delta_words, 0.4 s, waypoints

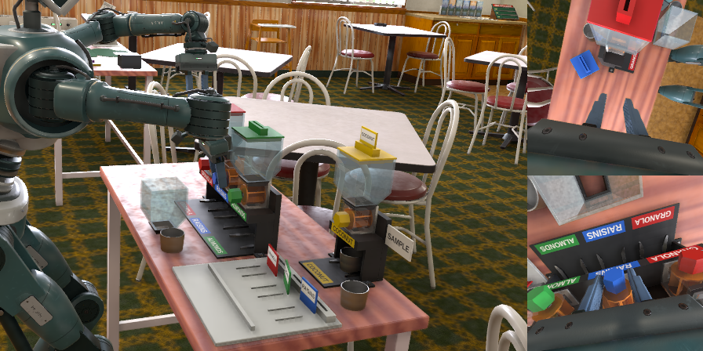R -69 537 1566, 20 97 15, -38 -7 92, 42. L -158 385 1826, 11 97 -23, -90 0 -43, 31. Base. Camera 667, 3 31 95, 100 -8 0

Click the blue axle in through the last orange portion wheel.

R left 9 near 4 tipnear 9 tipright 5 close 1 L right 0 B500500500
